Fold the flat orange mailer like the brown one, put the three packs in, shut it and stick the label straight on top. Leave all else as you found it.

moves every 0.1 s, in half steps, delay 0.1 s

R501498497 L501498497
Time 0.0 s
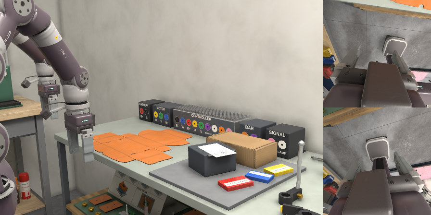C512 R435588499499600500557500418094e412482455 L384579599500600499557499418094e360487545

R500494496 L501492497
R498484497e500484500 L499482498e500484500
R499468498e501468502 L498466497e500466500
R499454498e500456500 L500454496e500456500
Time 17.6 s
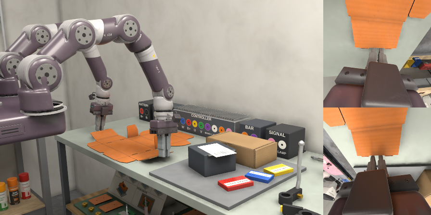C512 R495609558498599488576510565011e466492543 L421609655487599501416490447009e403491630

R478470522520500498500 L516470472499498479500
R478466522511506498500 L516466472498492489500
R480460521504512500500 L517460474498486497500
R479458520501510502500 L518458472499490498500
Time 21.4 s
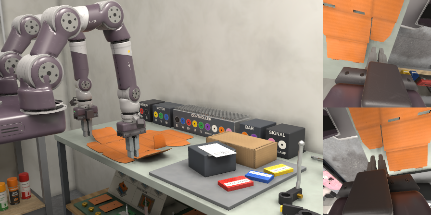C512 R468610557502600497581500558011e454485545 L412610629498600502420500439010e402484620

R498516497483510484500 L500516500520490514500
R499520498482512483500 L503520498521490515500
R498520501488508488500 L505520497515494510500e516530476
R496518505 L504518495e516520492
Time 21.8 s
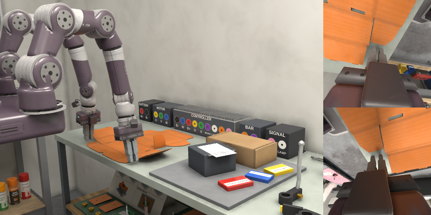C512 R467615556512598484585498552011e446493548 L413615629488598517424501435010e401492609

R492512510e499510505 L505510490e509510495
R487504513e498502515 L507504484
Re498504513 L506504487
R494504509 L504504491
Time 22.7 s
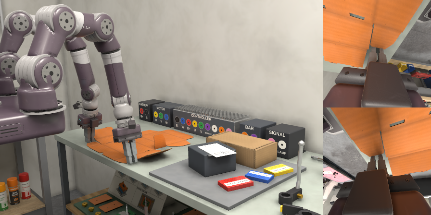C512 R467616557513597482585499552010e445494550 L414616628486597518424502435009e402494607

R494488506495502515500 L505486492487498510500
R496488505488502523500 L503490493481500519500
R497492507484498528500 L505494492478502522500
R495494508488486523500 L506496494480514517500
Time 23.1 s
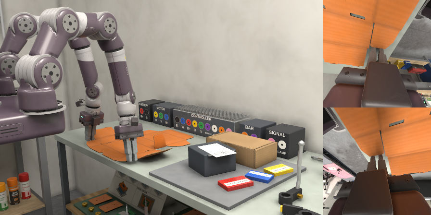C512 R466614558504597476585509551010e449493553 L414613628478597512425491435010e407492610

R496494509500476516500 L506494494483524503500
R494490509517480508500 L505490492487518487500
R491486508528492504500 L505486490489508474500
R488484512535498500500 L508484486492502467500
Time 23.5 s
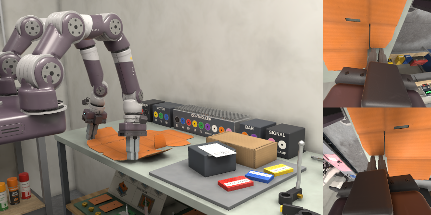C512 R467612558496597476576518562011e451491552 L415612628476597504418482446010e407490614

R488484512534500498500 L508484483494500466500
R492492510522500498500 L511482479495500473500
R496500505 L515482475498498480500
L521484466498492489500
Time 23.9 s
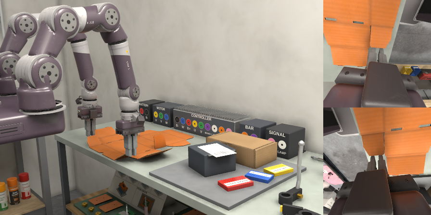C512 R466609560498600494576505564010e451486547 L416608626495600501416496447010e402484614

R497502502501500502500 L527486460500488496500
L534496451499490498500
L537510445
L533528450
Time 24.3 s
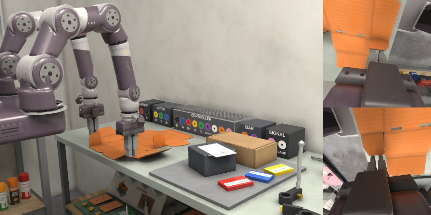C512 R465610560498600494576505564011e451487547 L422606618500600500419500441010e404482608

L527540460
L518534475
R498496501 L507522489
R491486508506500499500 L500512496
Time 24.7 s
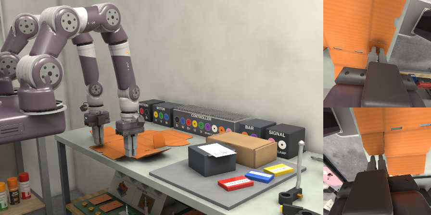C512 R465610560498600494576505564011e451486547 L428613609500600500420500441010e412489603

R483478518511502495500 L499506498
R472478531510508497500
R463486543504512500500
R458498551501510502500
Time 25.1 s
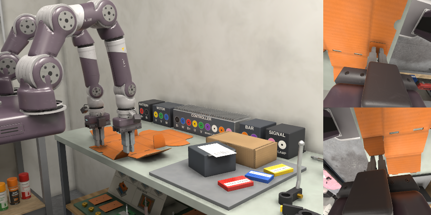C512 R463606564500600500578500562011e448483547 L428614609500600500420500441010e412489603

R458512554
R462530546
R470540535
R482534520
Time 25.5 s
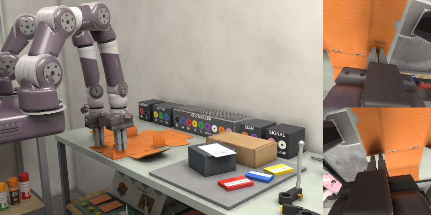C512 R454609575500600499581501559011e442486555 L428614609500600500419500441010e412489603

R492522510
R497512502
R497506499
hold
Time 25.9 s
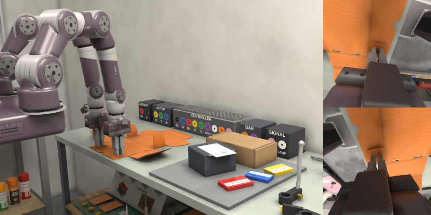C512 R452615578500600500581500559011e441491559 L428614609500600500419500441010e412489603

hold
hold
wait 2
R497498499 L497498499
R499468498 L497468499
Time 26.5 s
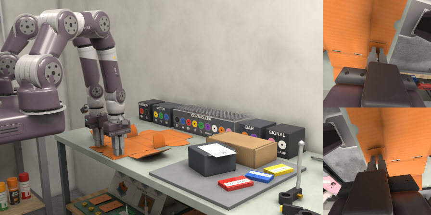C512 R452615578499600500581500559011e441491559 L428614609500600500419500441010e412489603

R499432498 L497432499
R498412497 L498412497
R496416498 L496416498
R498448497 L497448499
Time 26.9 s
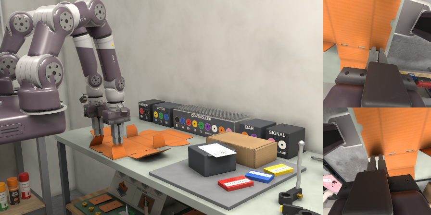C512 R452599578500600501581500559011e437478552 L428599609501600500419501441010e404476600

R501480497 L500482500
hold
R500500500
hold
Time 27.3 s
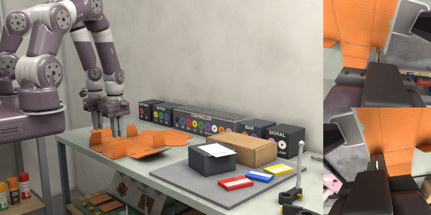C512 R452597578499600500581500559011e437477551 L428597609500600500419500441010e403475600

hold
R496498498 L495496496
R495498496 L495496496
hold
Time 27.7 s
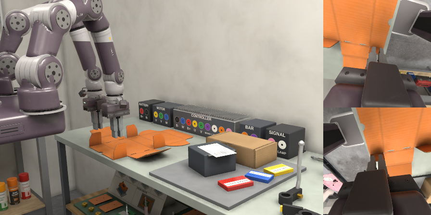C512 R452597578499600500581500559011e436477551 L428596609500600500419500441010e403474600

hold
hold
R502498492502500499540 L540500504500500500540
R505500485502500499540 L582502509500500500540
R508500483500500500540 L601504512500500500540
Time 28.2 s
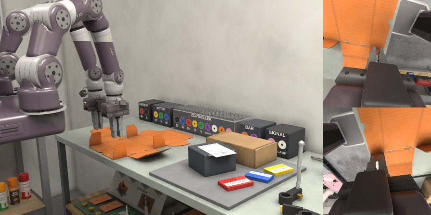C512 R452597577500600501581500559043e437476550 L433596610500600500419500441036e407477600

R510500482500500500523 L600506510500500500540
R507500481 L591520508502500499540
R506504482 L578540502502500499511
R503520489 L552568494
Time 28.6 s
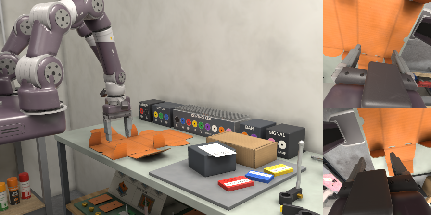C512 R454597574500600501581500559074e438476549 L452599611499600500419499441091e414484600

R500536496 L527584491
R497544499 L508566493
R497540499 L498538497
R496524498 L495522496
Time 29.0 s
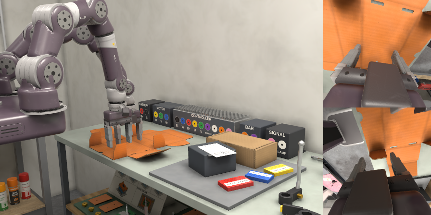C512 R454604572500600501581500559074e441481551 L460613610499600500419499441093e422498600

L493516497
L495516496
L492520495
R501500502 L492522495
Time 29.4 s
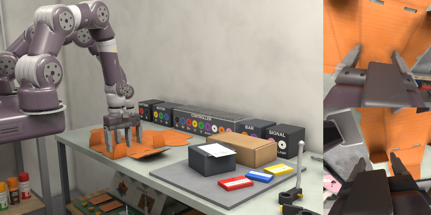C512 R454607572500600501581500559074e441484553 L459616610499600500419499441092e423500600

hold
hold
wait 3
R502498499
R503498501
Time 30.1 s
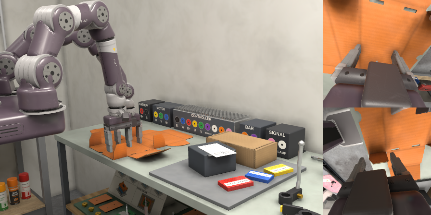C512 R454607572500600501581500559074e442484553 L459616610499600500419499441092e423500600

R503498501
hold
hold
R504510502
R507520503
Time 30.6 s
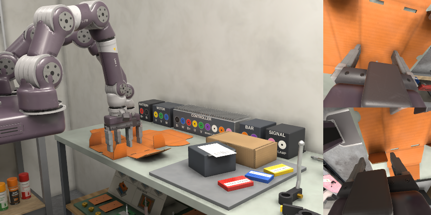C512 R455607572500600501581500559074e442485553 L459616610499600500419499441092e423501600

R509516506
R510504508
R511498507
R510498505
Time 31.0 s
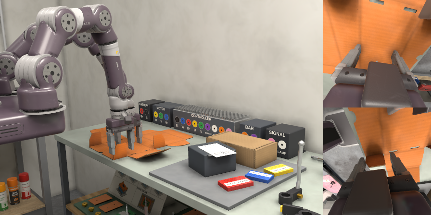C512 R456610574500600501581500559074e443487554 L459616610499600500419499441092e423500600

R509496506
R509496506
R509494506
R509492506
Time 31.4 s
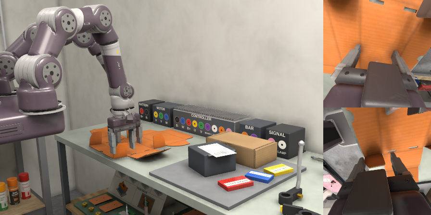C512 R457610574499600500581501559076e444487554 L459616610499600500419499441092e423501600

R510490508
R512490509
R514488512
R515486514
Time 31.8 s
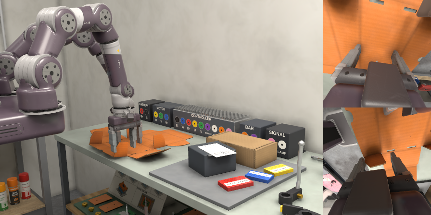C512 R458608575499600499581501559076e444486554 L459616610499600500419499441092e423501600

R518484515
R521486515
R523486519
R525488522
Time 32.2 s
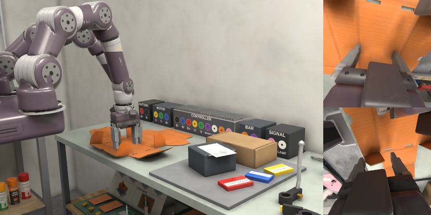C512 R460605576498600499581502559076e444484553 L459616609499600500419499441092e423501600

R528492523502500496500
R530496522
R532500525504500495507
R533506527
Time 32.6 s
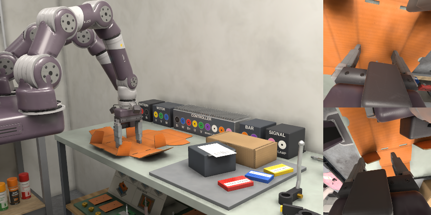C512 R464602579497600498581504559077e446484553 L459616609500600500419499441091e423501600

R535510528
R533518524
R530524522
R529528520
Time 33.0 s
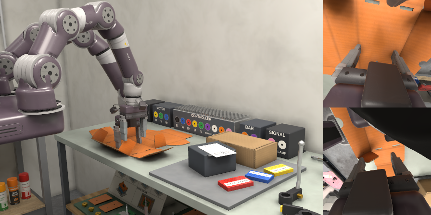C512 R469600583496600497581505559076e448485554 L459616609500600500419499441091e423501600

R525534518
R521538511
R511536503
hold
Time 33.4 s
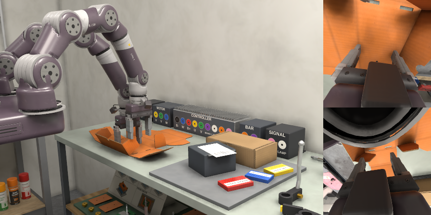C512 R473600587497600498581503559073e450488555 L459616609500600500419499441091e423501600

hold
hold
R496510493
R491488489
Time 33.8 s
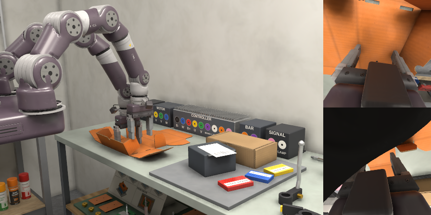C512 R473600587497600498581503559073e449487555 L459616609500600500419499441091e423501600

R482480483506496494500
R471478475
R460488468
R457500468500498500500
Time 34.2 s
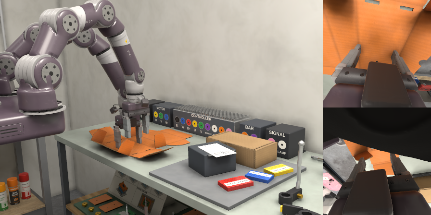C512 R469597583499600500580500560074e446482552 L459616609499600500419499441091e423500600

R465518472500496500500
R477530481
R488522491
R495508496
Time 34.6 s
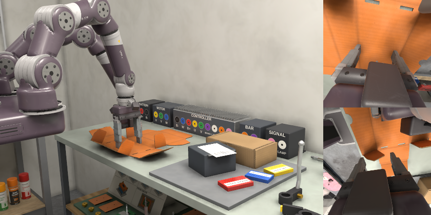C512 R462600577500600501579500561074e443481551 L459616609499600500419499441091e423500600

hold
hold
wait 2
R501502502
hold
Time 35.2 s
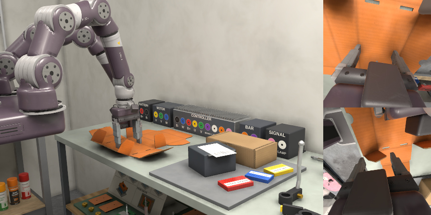C512 R461601577500600501579500561074e443481551 L459616609499600500419499441091e423500600

hold
hold
R500508500
R502514499499498498500
R505514501
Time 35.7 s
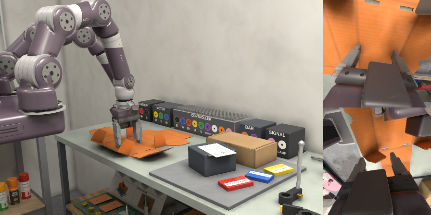C512 R462603577500600500579500562074e444483552 L459616609499600500419499441091e423500600

R509508506
R512506509
R513506511
R514504512
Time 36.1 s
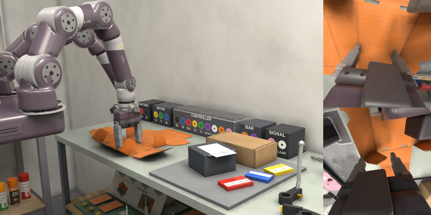C512 R463604578500600499578501562075e445484553 L459616609499600500419499441091e423500600

R515500514502500499500
R520500518
R526498519
R528500523
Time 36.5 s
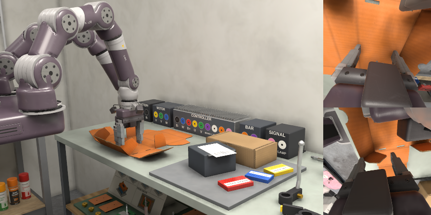C512 R466602580498600498578503562076e446485553 L459616609500600500419499441091e423501600

R528506523
R528510523
R527514521
R523518519
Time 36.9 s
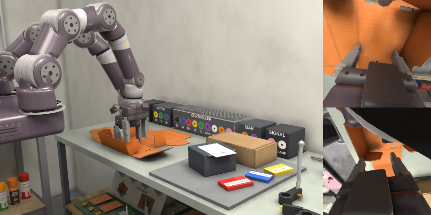C512 R470601584498600498578503562075e448486554 L459616609499600500419499441091e423501600

R521520515
R518522515
R517524513
R513524511
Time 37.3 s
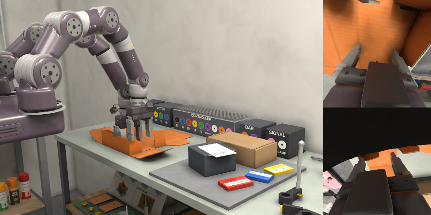C512 R473602586497600497578504562077e450489556 L459616609500600500419499441091e423501600

hold
hold
R504520502 L495482499
R498520497 L493442500502498499500
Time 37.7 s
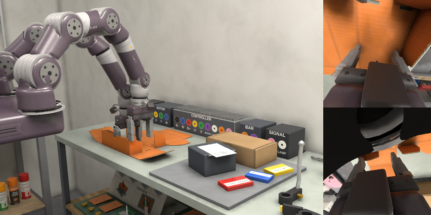C512 R473602586496600497578505562076e450489556 L458615609499600500419499441093e423500600

R497520495 L499410503
R498520497 L491410496499498498500
R498520497 L468436475500496500500
L449474458
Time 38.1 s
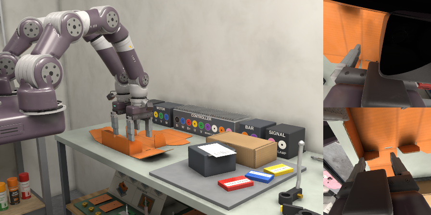C512 R473602586497600498578503563074e449488555 L455598607500600500421500439093e416485597

L459526467500498500500
L483564487498498501500
L507576503
L519566512
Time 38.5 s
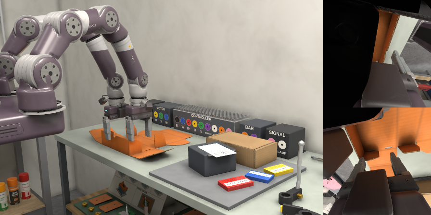C512 R473602586498600498578503562074e449488555 L451608603500600500422500438093e418490596

L515546510
R499516498 L504528502
R508486505 L499518498
R518458515 L496516498
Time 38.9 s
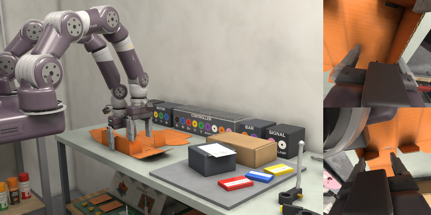C512 R473601586498600498578503562074e449487555 L453616605500600500422500438093e421497597

R543462537 L495514496
R562488552 L494520494
R573508559
R571518555
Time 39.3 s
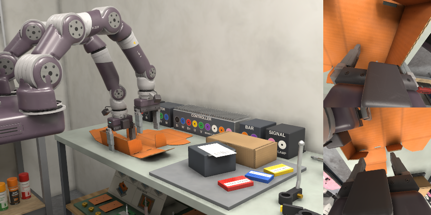C512 R483596594499600499578501562074e451489556 L453616605502600501422502438094e421497597

R550544540
R527566521
R510550508
hold
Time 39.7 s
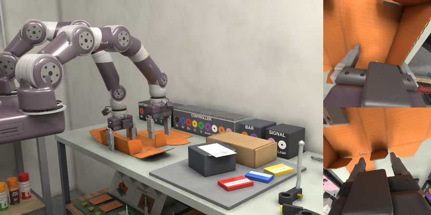C512 R492607601499600499578501562074e458504561 L453616605501600501422502438094e421497597

R500502500
hold
R500502500
R500510500500498500500
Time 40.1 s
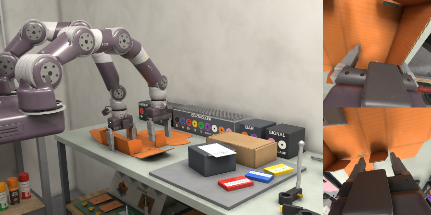C512 R492608601500600500578500562074e458506561 L453616605501600501422502438094e421497597

R499518498
R494514494500498500500
R490506492
R489500490
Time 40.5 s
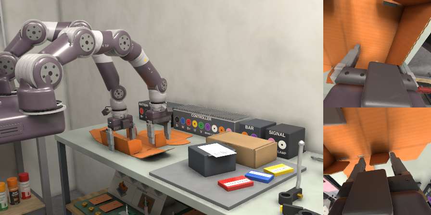C512 R492610601500600500577500563074e458507561 L453616605501600501422502438094e421497597

R488502488
R488502488
R489500490
R489498490
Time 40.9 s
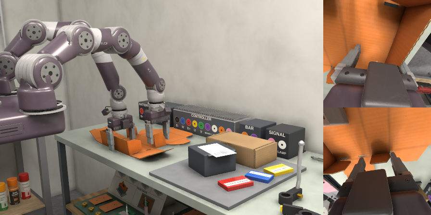C512 R491610600501600501577499563076e457505561 L453616604501600501422502438092e421497597

R487498487
R486496485
R483496484
R483492484
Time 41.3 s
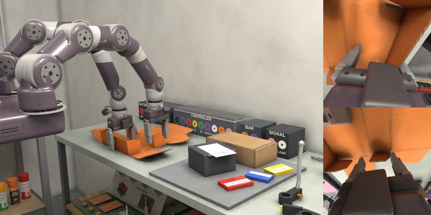C512 R489608599501600501577498563076e456502560 L453616604502600501422502438092e421497597

R482492483
R482492483
R480492482
R479490480494500506500
